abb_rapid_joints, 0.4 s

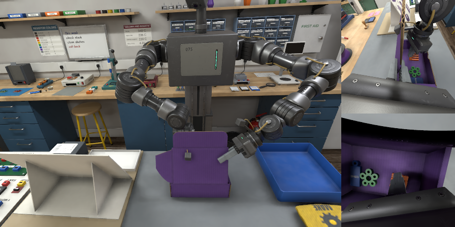R joints 82 12 -112 89 -55 -23 143, 560 -69 36, 29 11 -95, 36 -93 0, 0. L joints 83 34 -109 92 -14 13 48, 593 51 172, 17 -82 -55, -93 4 -36, 7. Torso joints 889. Base. Camera 1164 -74 673, -88 -9 -47, -7 100 -5
T_ROB_R: MoveAbsJ [81.5,11.8,-112.1,88.9,-55.3,-22.9,143.2], vmax, fine, tool0;
T_ROB_R: g_MoveTo 0.0;
T_ROB_L: MoveAbsJ [82.9,34.1,-108.6,92.3,-14.0,13.0,47.7], vmax, fine, tool0;
T_ROB_L: g_MoveTo 6.8;
Set_torso [889.2];
Set_base [0.0,0.0,0.0];

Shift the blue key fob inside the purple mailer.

T_ROB_R: MoveAbsJ [81.6,1.0,-110.5,82.9,-59.7,-21.9,149.2], vmax, fine, tool0;
T_ROB_L: MoveAbsJ [82.6,34.2,-108.6,92.2,-13.8,13.0,47.5], vmax, fine, tool0;
T_ROB_L: g_MoveTo 0.0;
Set_torso [890.3];
Set_base [-0.1,0.0,0.0];
